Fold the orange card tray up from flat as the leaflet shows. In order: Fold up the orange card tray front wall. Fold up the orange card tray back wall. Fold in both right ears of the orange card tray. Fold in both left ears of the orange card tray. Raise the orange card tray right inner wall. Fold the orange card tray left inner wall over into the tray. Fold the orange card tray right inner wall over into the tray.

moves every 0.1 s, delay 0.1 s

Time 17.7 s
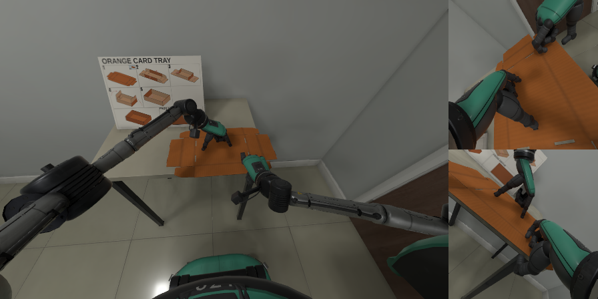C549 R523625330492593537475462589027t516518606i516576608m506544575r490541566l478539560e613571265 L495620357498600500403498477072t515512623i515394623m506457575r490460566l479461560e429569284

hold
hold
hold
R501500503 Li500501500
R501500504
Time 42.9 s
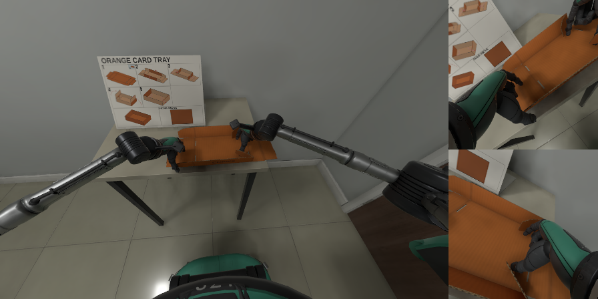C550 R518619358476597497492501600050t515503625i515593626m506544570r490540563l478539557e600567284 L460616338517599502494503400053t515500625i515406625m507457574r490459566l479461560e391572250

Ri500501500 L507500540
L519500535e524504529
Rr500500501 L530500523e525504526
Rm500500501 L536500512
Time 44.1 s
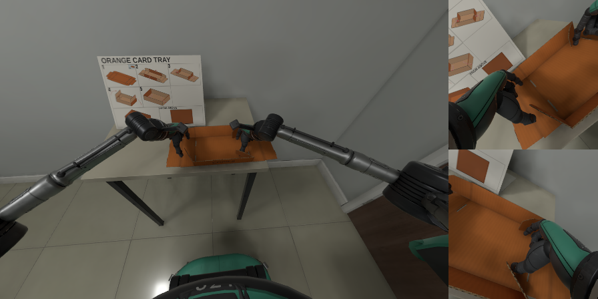C550 R518620358476597497492501600050t515503624i515593625m506544569r490541562l478540556e600567284 L460613352517599501486503401053t515500625i515406625m507457574r490459566l479461560e398572260

Rm500500502r500500502 L465489520496509501500
Rl501499501 L470491524495509501500
Rm500500502 L481495532497506501500e513489523
Rr500500501l501499501 L495503534499503500500
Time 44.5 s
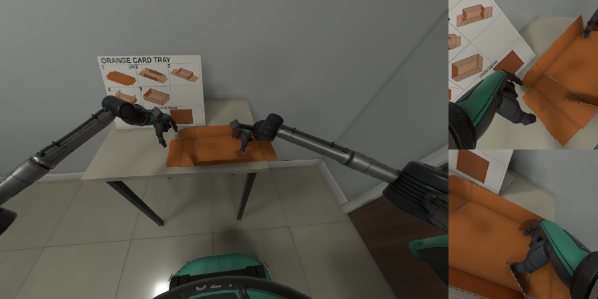C550 R518620358476597497492501600050t515503624i515593626m506543571r490541563l479540557e600567284 L446609361515599493474497404053t515500625i515406625m507457574r490459566l479461560e396566263

L511516523
Rl500500501 L519524505500501501500
Rt500497500r500500501 L513516480501502501500
L507506462501502501500
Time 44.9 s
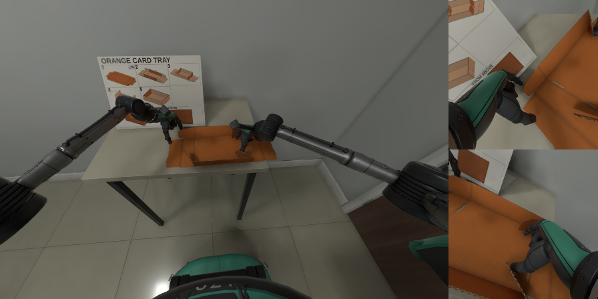C550 R518620358476597497492501600051t515502624i515593626m506543572r490541564l479539558e600567284 L450615367514599492471496404053t515500625i515406625m507457574r490459566l479461560e404567271

L512501459500499500500
Rm500500501 L524501467499495499500
L535502481499489499500i500501500
L538502494499484500500t500502500i500499500
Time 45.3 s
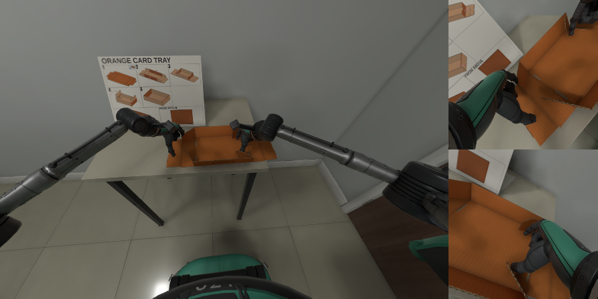C550 R518620358476597497492501600050t515503625i515593626m506543573r490541565l479539559e600567284 L458616352515599493475497403053t515500625i515406625m507457574r490459566l479461560e397569262

L535501504500482500500i500498500
L530502509500481499500
L527503509500481500500e525508516
L525504505501484499500
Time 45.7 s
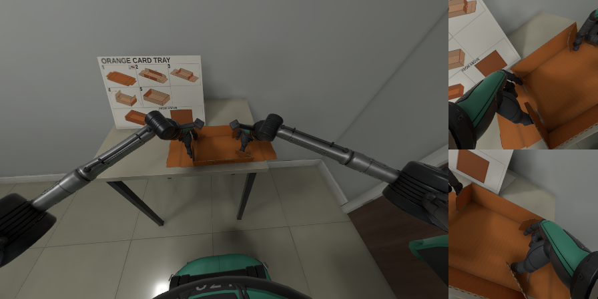C550 R518620358476597497492501600051t515503625i515593626m506543573r490541565l479539559e600567284 L472616354518598497503496400056t515502624i515405625m507457574r490459566l479461560e406575266

L522506500502491496500i500499500
L518509496503497494500
L510512497
L503513499
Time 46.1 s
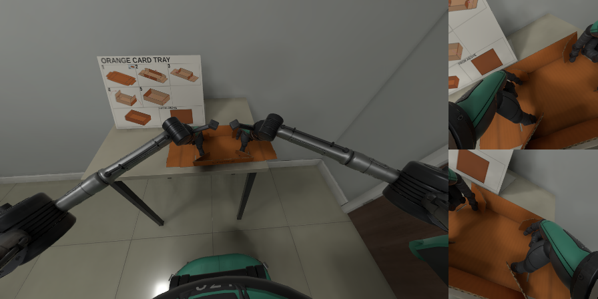C550 R518619358476597497492501600051t515503625i515593626m506543573r490541565l479539559e600567284 L481619354523597502515499401056t515502625i515404625m507457574r490459566l479461560e412578268

hold
L500510499499500500500
Lt501499500
hold
R502508499i500501500
R506503499t500495500i500502500 Lt502498500
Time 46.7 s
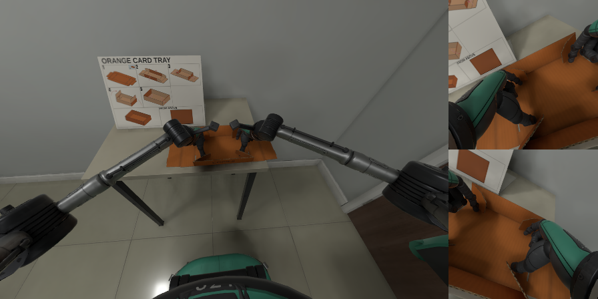C550 R518620358476597497492501600050t515503625i515594626m506543573r490541565l479539559e600567284 L481619354524597503515500401057t514503624i514404625m507457574r490459566l479461560e412579268

R515499500t499493500i500503500m500500501r500500501l500500501
R531497504 Li501500501
R539496506501498500500t499503500i500496500
R531496507503492499500t500507497i500490494 Lt502497501
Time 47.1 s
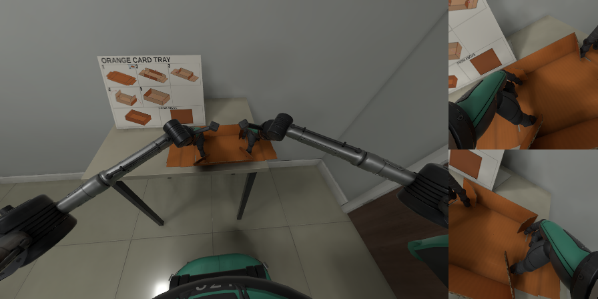C550 R527619359477597497492501600057t515498625i515596626m506543574r490541566l478539559e604565281 L481619354524597504515500401057t515503624i515405626m507457574r490459566l479461560e412579268

R519497506505486497500t500509493i500489491 Li501500500
R514497507506484496500t500510488i500489485
R513498507505483496500t501511485i501491487 Li501498499
R514500506505483496500t500505491i500496493e507488498 Lt501494501i501501500r500500499
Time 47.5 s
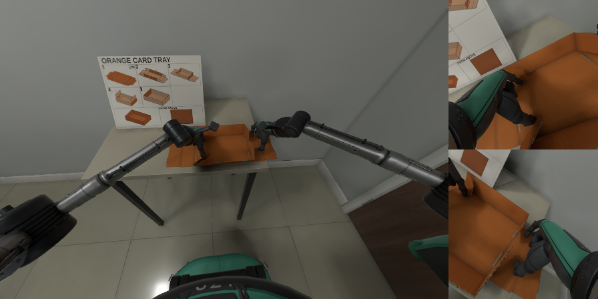C550 R536617361481598500471494596037t515510616i515581613m506543574r490541566l478539559e610561277 L481619354524597504515500401057t515503624i515405626m507457574r490459566l479461560e412579268

R515502506505484496500t501505493i501497497 Lt500490501i500506501m500500497r500500497l501500498
R515503507506484496500t500505498i501496499m500500499
R514504506506484496500t500500499i500501499m500500501 Lt500492501i500505501m500500497r500500497l501500497
R514504506505484496500t500500499i500500499m500500501 Lm500500497r500500497
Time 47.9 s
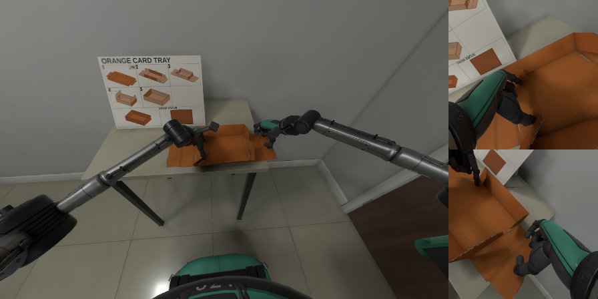C550 R542618364487599504448489585026t516518608i516575608m506544574r490541566l478539559e613557277 L481619354524597504515500401057t514502624i514404626m507456571r490460564l479461558e412579268

R514504506505483496500t500500499 Lm500500497l500500497
R514504506506483496500 Lt501491501i501506501m500500497r500500497
R515505506506484496500m500500499 Lm500500497l500500498
R515505507505484496500 Lm500500497r499499497l500499498
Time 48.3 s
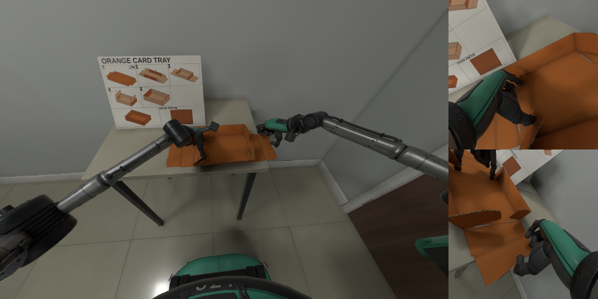C550 R548619366491599510428486568027t516518607i516576607m506543575r490541566l478539559e613556276 L481619354524597504515500401057t514502624i514405626m507456568r491460560l479461555e412579268

R512507506504485496500
R506513504503491498500 Lm500499498
R502517502 Lr500499499l500499499
R501511501
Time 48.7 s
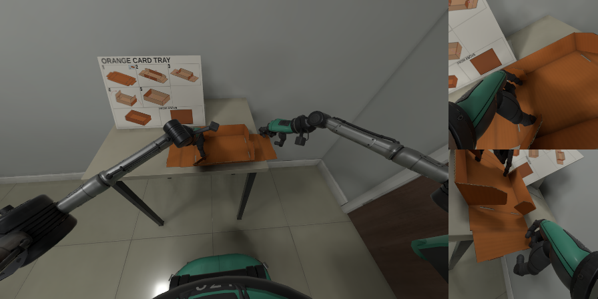C550 R552623368492599514417486554027t516518607i516576607m506543574r490541566l478539559e612558277 L481619354524597504515500401057t514502624i514405626m507456565r490459558l478460553e412579268

hold
hold
R500501501
R499501501501500501500
R497500500504500505500 L500509499
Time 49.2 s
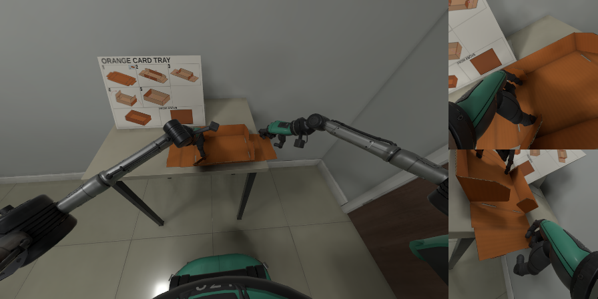C550 R552625368492599514417485554027t516518607i516576607m506543574r490541566l478539559e611560277 L481619354524597504515500401057t514502624i515405626m507455564r490458558l478459552e412579268

R495500500505500508500
R494501500503500506500
R494500500 Lt501492501i501505501m500500501
R495497501500500499500
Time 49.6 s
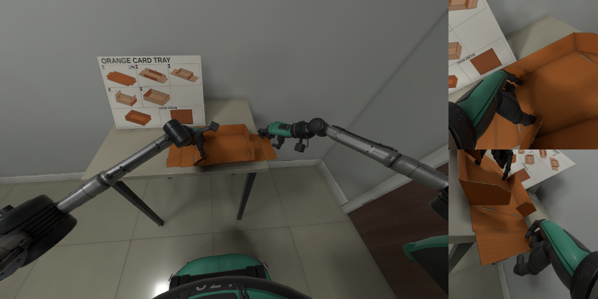C550 R550625367484597519419476553027t516518607i516576607m506543574r490541566l478539559e612561275 L481619354524597504515500401057t514502624i515405626m507455564r490458558l478459552e412579268

R497496501499500498500
R496495501497500497500
R496494500496500496500
R496490501498500497500e501490505
